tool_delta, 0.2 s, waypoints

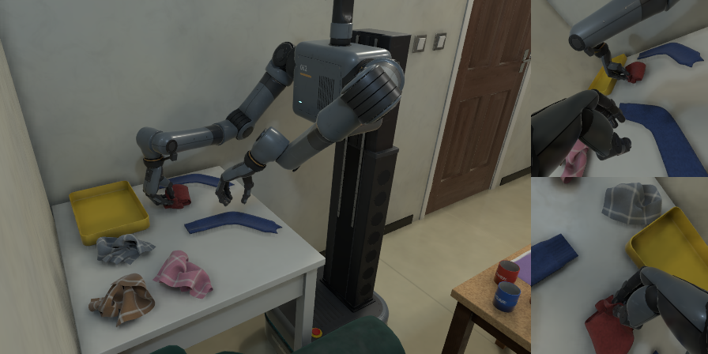R -321 659 1128, 43 80 42, -57 60 -56, 0, tips 16 42 121, 24 56 125, 6 58 125, -13 49 121. L -85 578 991, -1 100 -1, 98 1 -22, 28, tips 17 -24 123, 26 -69 125, 6 -69 125, -15 -70 121. Base. Camera 1477, 0 46 89, 100 0 0

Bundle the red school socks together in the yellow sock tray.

R500500499498500500500t503515494i499489495m500494497r499506500 L499500499500501499501t500500500i500500500m500500500r500500500 B500500500
